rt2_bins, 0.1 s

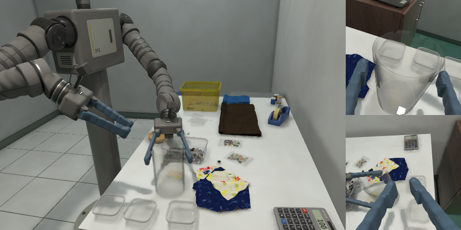R 548 -494 277, 75 33 -58, 40 -92 0, 24. L 597 -356 112, 38 -81 -45, -91 -42 0, 124. Camera 941 -994 558, -41 83 -37, 90 43 -5

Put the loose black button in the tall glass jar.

0 128 128 128 128 128 128 206 128 127 128 128 128 128 0
